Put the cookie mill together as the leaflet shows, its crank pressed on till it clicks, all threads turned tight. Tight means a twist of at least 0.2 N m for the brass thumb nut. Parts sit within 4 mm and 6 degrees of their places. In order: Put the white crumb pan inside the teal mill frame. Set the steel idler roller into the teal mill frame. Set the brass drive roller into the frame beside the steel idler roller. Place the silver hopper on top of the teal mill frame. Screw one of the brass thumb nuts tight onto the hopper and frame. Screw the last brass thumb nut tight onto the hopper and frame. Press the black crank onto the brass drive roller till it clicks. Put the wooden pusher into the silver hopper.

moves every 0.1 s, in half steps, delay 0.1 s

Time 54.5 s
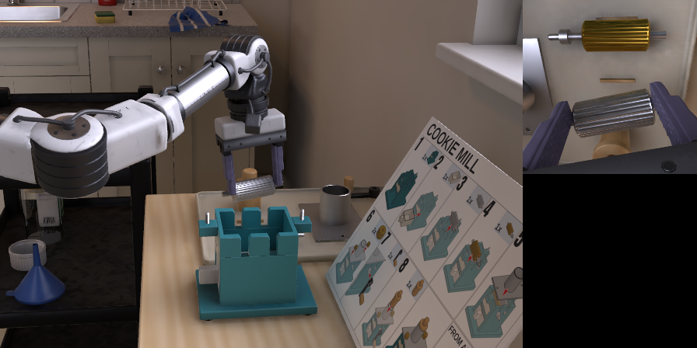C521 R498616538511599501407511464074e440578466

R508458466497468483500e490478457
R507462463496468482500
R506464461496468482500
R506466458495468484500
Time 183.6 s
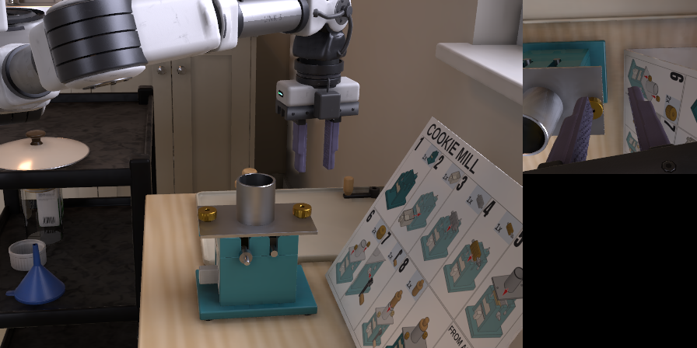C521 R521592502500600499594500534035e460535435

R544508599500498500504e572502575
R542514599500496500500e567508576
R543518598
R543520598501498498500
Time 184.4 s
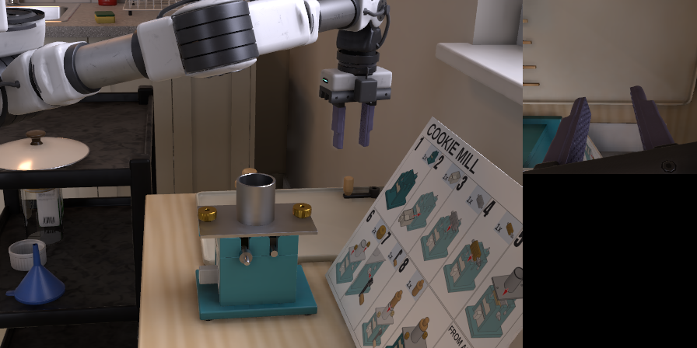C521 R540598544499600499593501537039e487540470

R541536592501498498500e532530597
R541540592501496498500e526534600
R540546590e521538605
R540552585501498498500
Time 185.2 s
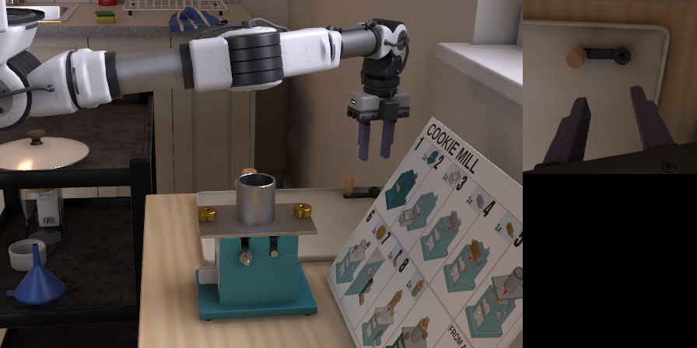C521 R555617581499600500592501540039e496556513

R512536517501498498500
R507516504
R502506501
R500500500500500500500
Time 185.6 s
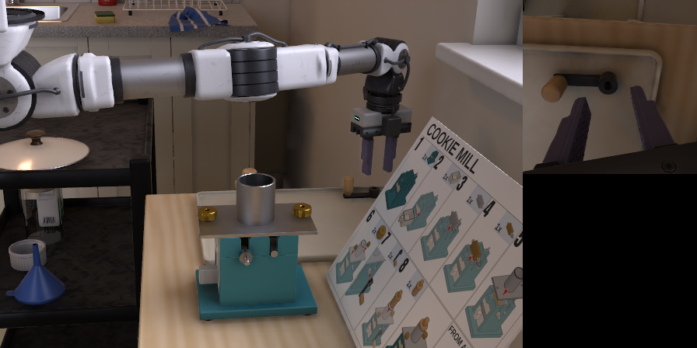C521 R558625586500600500591500541039e495562522

hold
hold
R499510497
R499520497
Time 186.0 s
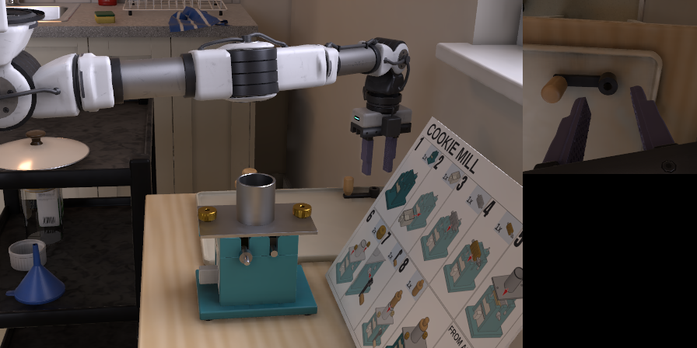C521 R558625586500600500591500541039e495562522

R498530499
R498534499
R498528499
R498516499e502500496
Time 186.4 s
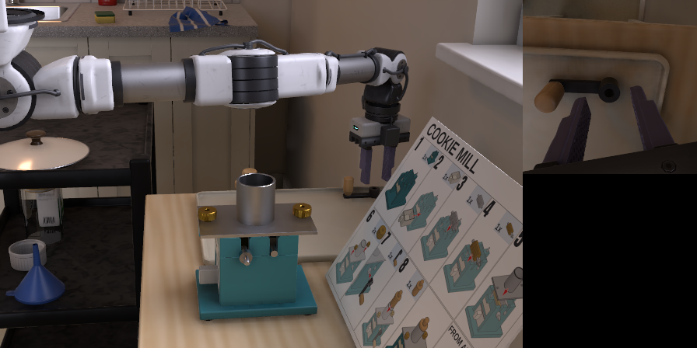C521 R558631586500600500591500541039e495565521

R500506500
hold
hold
hold
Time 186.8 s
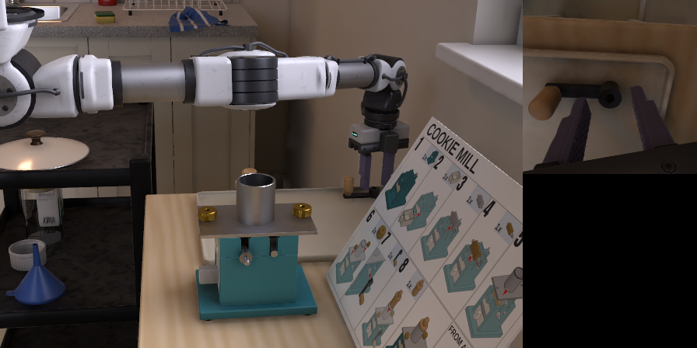C521 R557633586500600500591500541039e495565521

R500506500
R500514500501500498500
R500518500
R500516500498498499500
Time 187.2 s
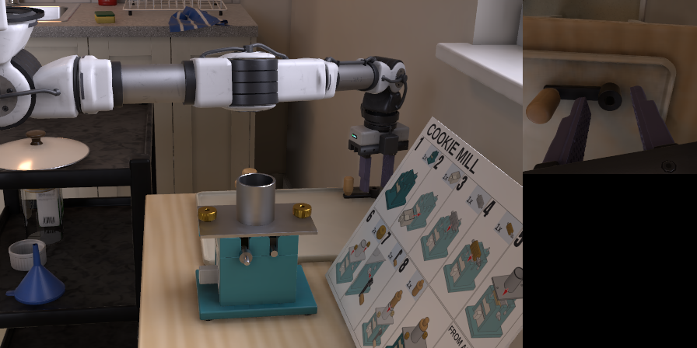C521 R558635586500600500591500541039e495566521

hold
R500504500500500500500
R500502500
R500502500500500500461
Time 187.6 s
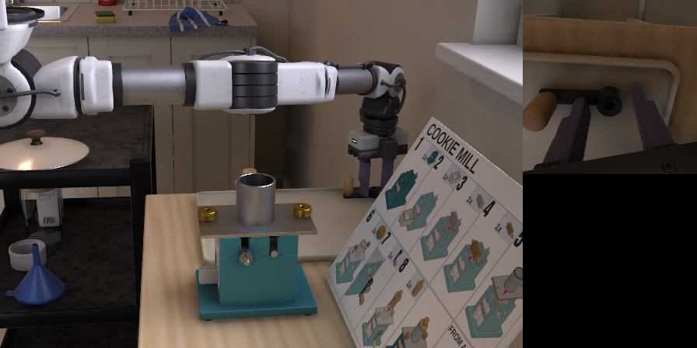C521 R558636586500600500591500542039e495567521

hold
hold
hold
hold
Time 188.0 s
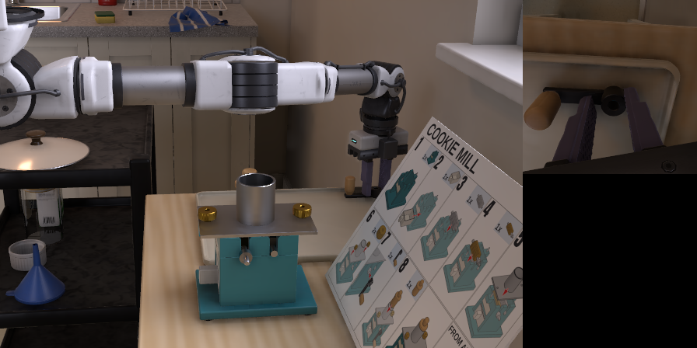C521 R558636586500600500591500542021e495567521

hold
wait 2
R498496499
R496486498503498499500
R494464495506494496500
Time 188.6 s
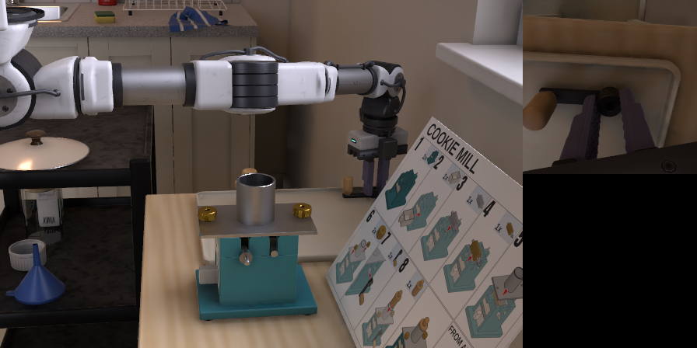C521 R557636586500600500591500542020e495567521

R489444490512490495500e509462437
R482426482517486493500e509450415
R474418471520484492500
R467414463521482490500
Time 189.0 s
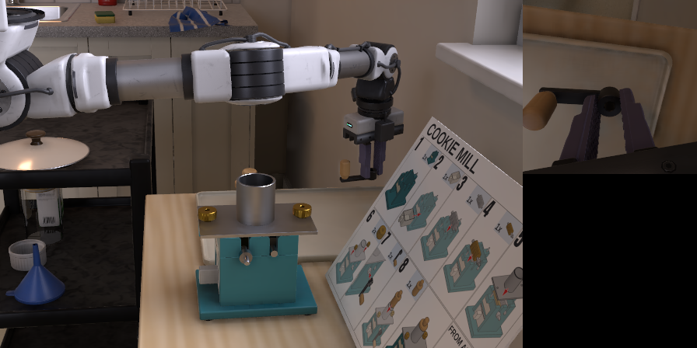C521 R554624583505599509587491549020e497560508

R464416457521480490500
R461420453520480492500e476464387
R459424448520482492500
R458426445520484492500
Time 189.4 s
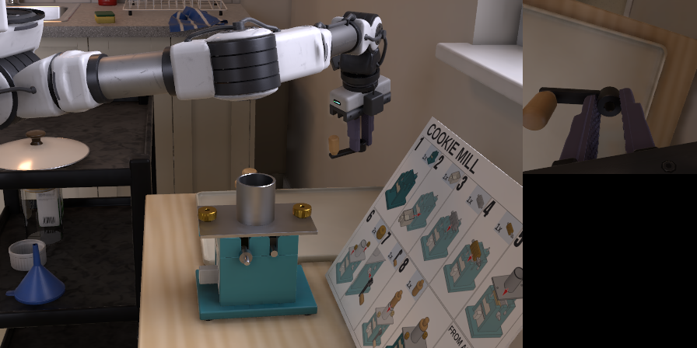C521 R546606574511596525578476558020e494551483

R457428443520484492500
R456430440518482491500
R455434439518482491500e452496409
R453436438519482494500
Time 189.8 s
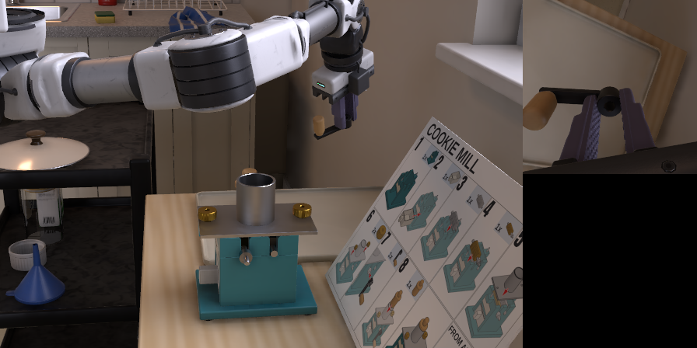C521 R537591561513591539568463563020e486549461

R454438436519482494500
R456444437518484491500
R459450443518484491500
R468462457513488496500e459518452
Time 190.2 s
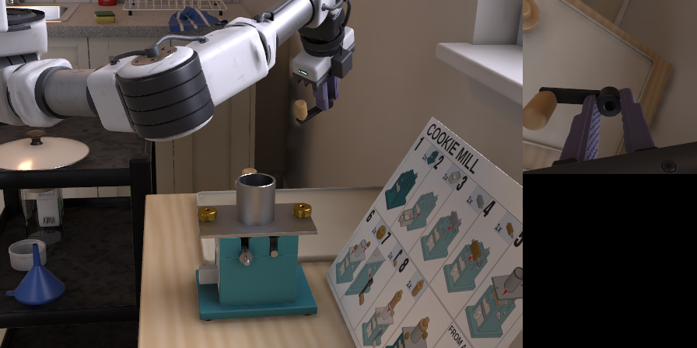C521 R527579548514584553557450565020e474551443

R480476472508492497500
R491488487
hold
hold
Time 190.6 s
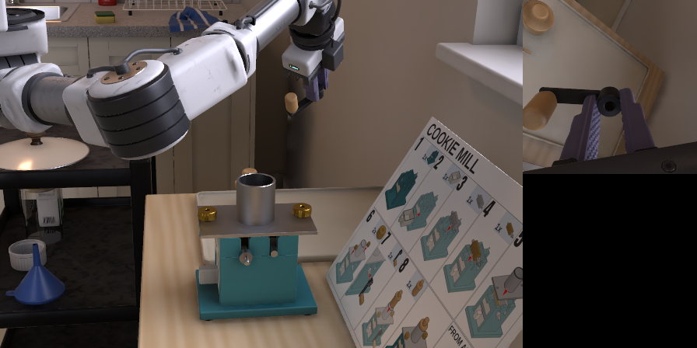C521 R523575543513581558553445565020e468554436

hold
B496500496
B487499484
B474498468
B461498452
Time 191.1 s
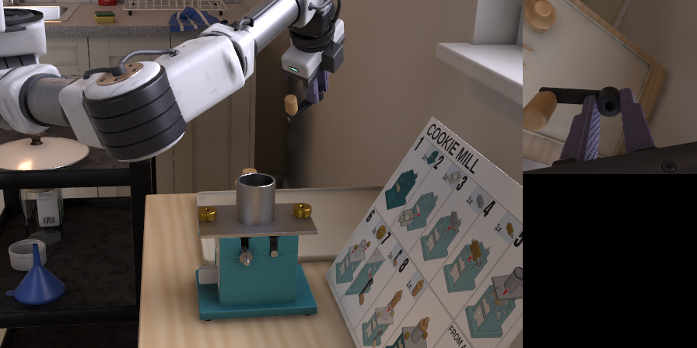C521 R523575539513581557554446565020e465554433

B452498442
B447498436
B448498436
B452499441
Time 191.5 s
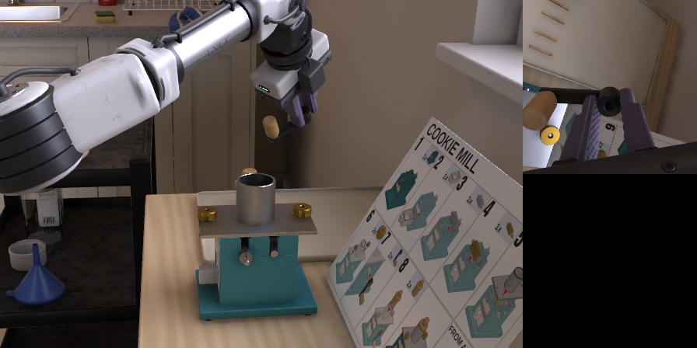C521 R514575500523581554564446555020e440554406

B460499451
B472499465
B486499481
hold
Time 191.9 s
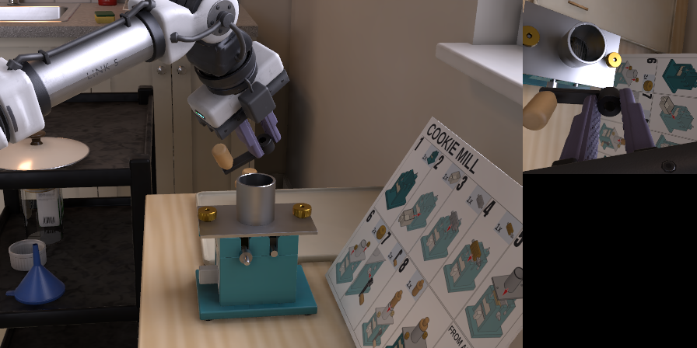C521 R501574467531581551571445544020e414554385

hold
hold
hold
hold
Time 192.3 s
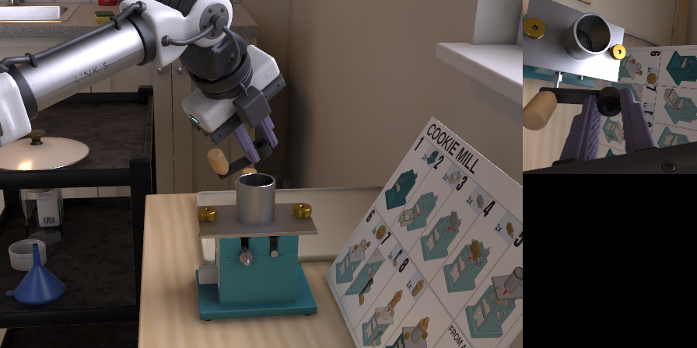C521 R501575466531581550572446544020e413554384

hold
hold
R500502496504496497500
R502506492506492492500
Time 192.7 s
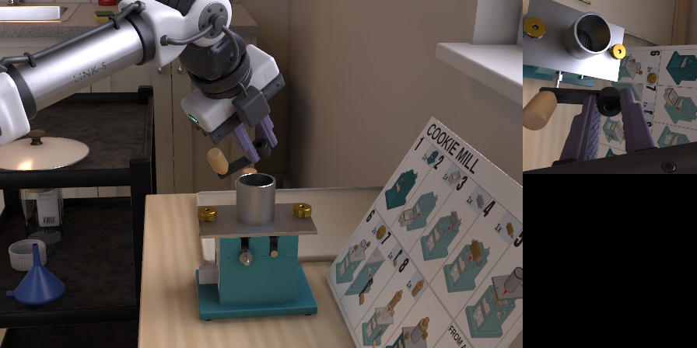C521 R500575466531581550571445544020e412554384

R504512484511488488500
R502518479515482483500
R501524476519478480500
R503530477519478480500
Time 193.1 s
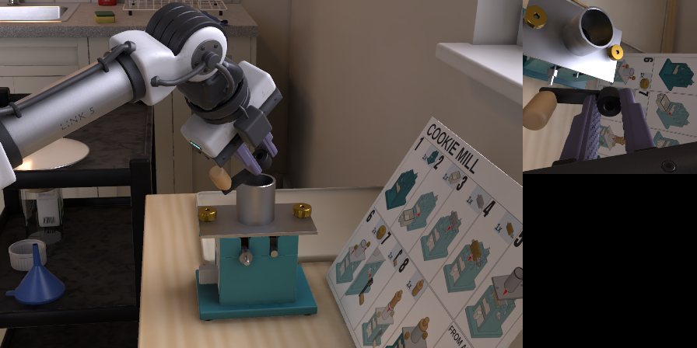C521 R501578462533572561560434546020e409565382

R503534477519478480500
R500536478520476479500
R500538478520476479500e486584515
R499540479519476480500e488576519
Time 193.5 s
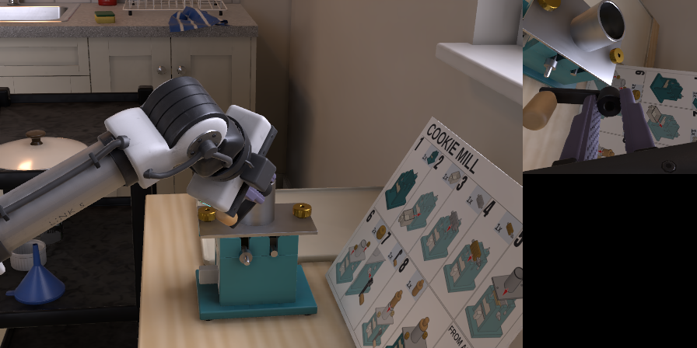C521 R501585457531557576540420544020e405585383

R499544484519476480500e492576525
R498544486520476479500e496574530
R496544489520476479500e500568531
R497544492520476479500e503560533
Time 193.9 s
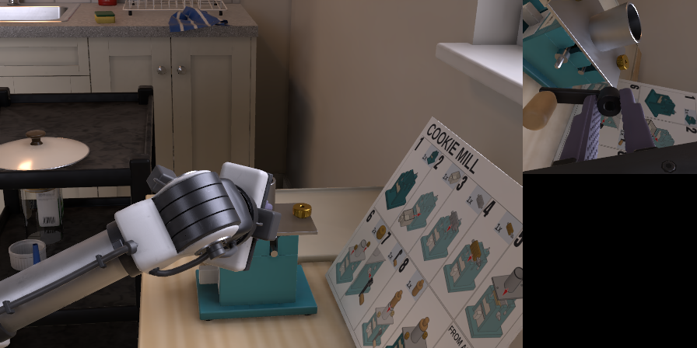C521 R501595453523540589520409536020e403602388

R496546494519476480500e510552534
R495544497519478480500e512544533
R495542502520476479500
R495540506518476478500
